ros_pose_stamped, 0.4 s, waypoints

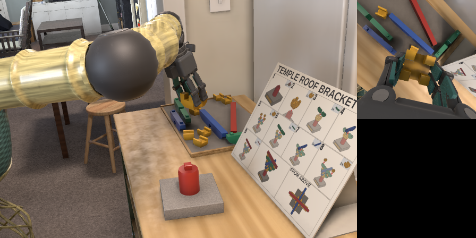R 736 -63 167, 30 13 -95, 40 -92 0, 57. Camera 401 -1163 560, 23 90 -38, 96 -28 -7
pose: {position: {x: 0.7360, y: -0.0630, z: 0.1674}, orientation: {x: -0.965, y: -0.203, z: -0.161, w: 0.035}}
gripper: {position: 0.0575}

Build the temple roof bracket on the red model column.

pose: {position: {x: 0.6831, y: -0.1954, z: 0.1804}, orientation: {x: -0.987, y: 0.007, z: -0.161, w: 0.000}}
gripper: {position: 0.0496}
